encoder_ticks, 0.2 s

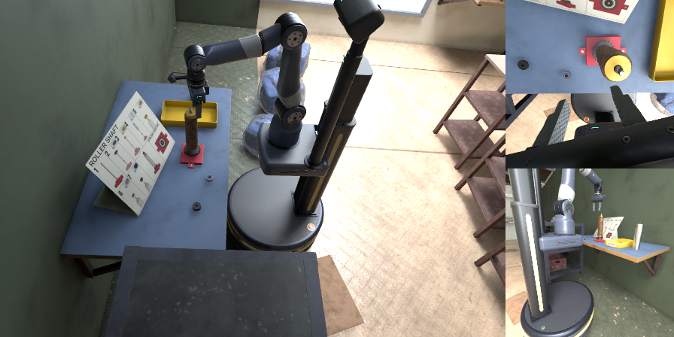R joints -13 16 82 0 82 -1, 450 91 1036, -1 1 -100, 23 -97 -1, 57. Torso joints 428. Base. Camera 402 1119 1938, -13 -63 -77, -99 7 11
1902,2235,2985,2053,2976,2040,57,428,0,0,2048

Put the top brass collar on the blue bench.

1960,2264,2963,2047,2970,2046,57,428,0,0,2048
